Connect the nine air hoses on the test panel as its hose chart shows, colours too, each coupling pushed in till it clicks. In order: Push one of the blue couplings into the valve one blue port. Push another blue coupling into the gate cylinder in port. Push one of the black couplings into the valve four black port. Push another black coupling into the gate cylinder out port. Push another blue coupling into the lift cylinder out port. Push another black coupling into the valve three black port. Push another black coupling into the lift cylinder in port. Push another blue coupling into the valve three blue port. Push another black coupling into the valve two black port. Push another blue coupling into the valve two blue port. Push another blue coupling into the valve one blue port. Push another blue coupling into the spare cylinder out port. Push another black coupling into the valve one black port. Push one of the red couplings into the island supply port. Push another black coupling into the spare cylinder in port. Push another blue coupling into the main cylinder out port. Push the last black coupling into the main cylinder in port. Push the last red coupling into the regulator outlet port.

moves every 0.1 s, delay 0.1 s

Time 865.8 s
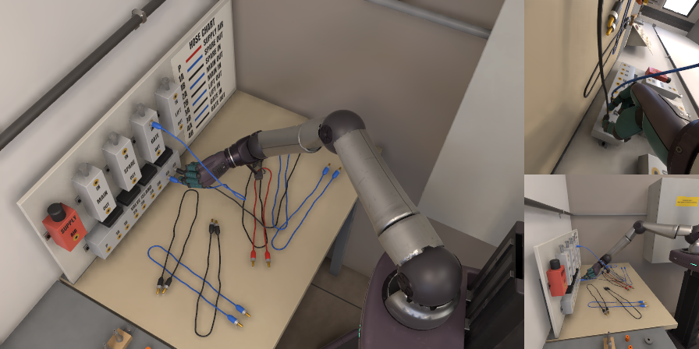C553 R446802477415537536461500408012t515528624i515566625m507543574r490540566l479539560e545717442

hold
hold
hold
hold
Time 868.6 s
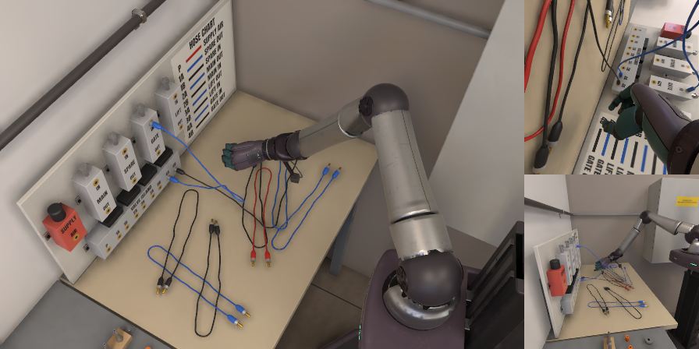C553 R480800494449551569420500440012t515528624i515566625m507543574r490540566l479539560e565700444

R556499511497525498500
R557499511497525498500
R557500511497525498500
R557500512497526499500
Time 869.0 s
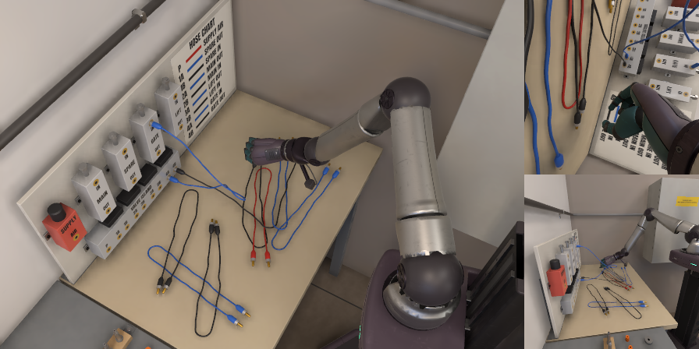C553 R497800499469554578407500463012t515528624i515566625m507543574r490540566l479539560e575695444

R558500512497526499500
R557499513498526500500
R557498513498526499500e504486494
R557498513498526500500e503487494
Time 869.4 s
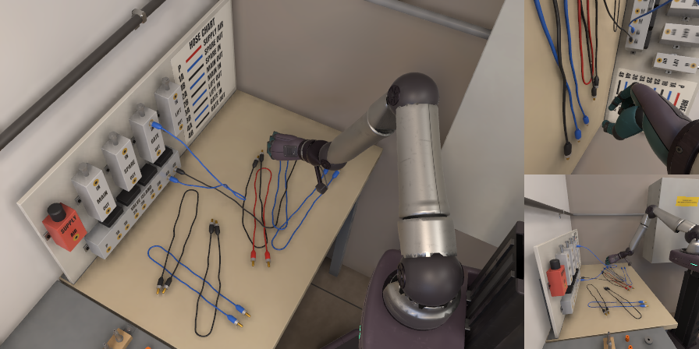C553 R516801503491557582401500490012t515528624i515566625m507543574r490540566l479539560e577690442

R556497513497526500500e502488494
R556497513497526500500e500488494
R554496513497525500500
R551501513498524500500
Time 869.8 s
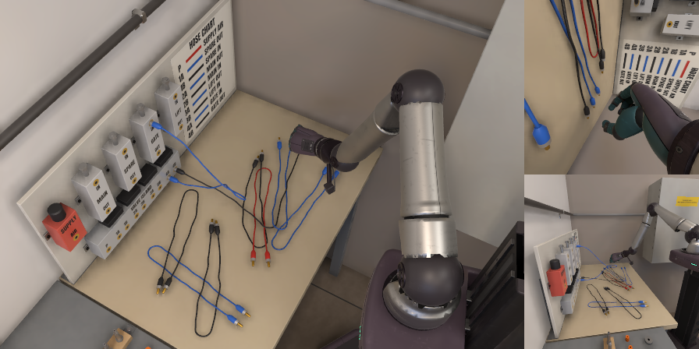C553 R533800508513560579401500517012t515528624i515566625m507543574r490540566l479539560e578686440

R545507511498521500500
R534513508499516500500
R522517505499510500500
R511514502
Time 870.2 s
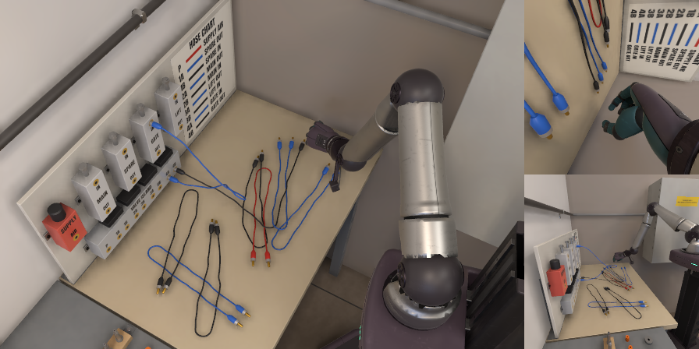C553 R547803511529562573407500537012t515528624i515566625m507543574r490540566l479539560e577685440

hold
hold
hold
hold
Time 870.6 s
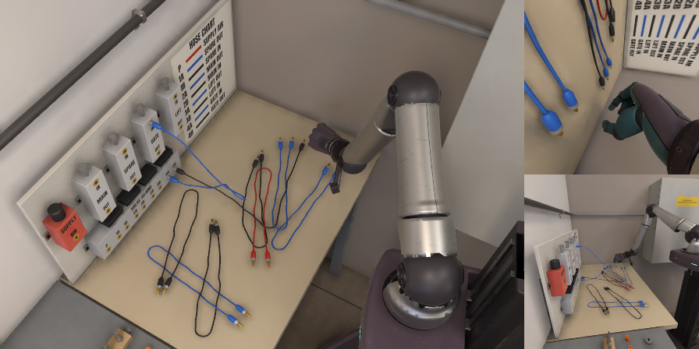C553 R549806512532562572408500540012t515528624i515566625m507543574r490540566l479539560e577688441

hold
hold
hold
hold
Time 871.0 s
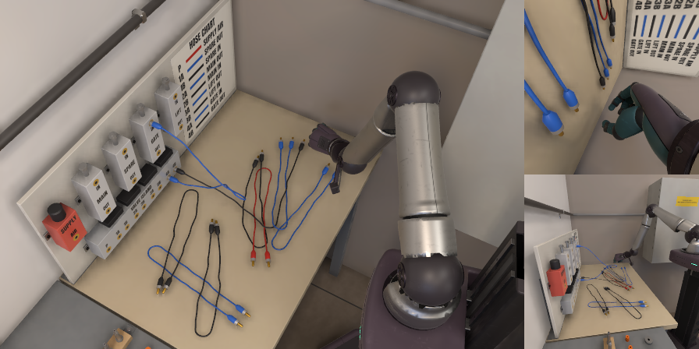C553 R549806512532562572408500540012t515528624i515566625m507543574r490540566l479539560e577688441

hold
hold
hold
hold
